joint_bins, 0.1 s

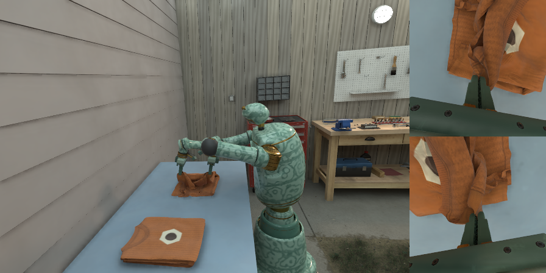R joints 90 -6 -57 53 90 -123 -91, 652 11 124, 23 0 -97, -2 100 -1, 3. L joints 121 14 -103 112 119 -93 125, 448 10 127, 20 1 -98, 1 -100 -1, 2. Torso joints 228. Base. Camera 255 1315 723, 15 -95 -25, -99 -14 -7

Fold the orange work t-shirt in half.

125 126 125 128 119 136 126 0 123 131 126 132 119 130 129 1 128 128 128 128
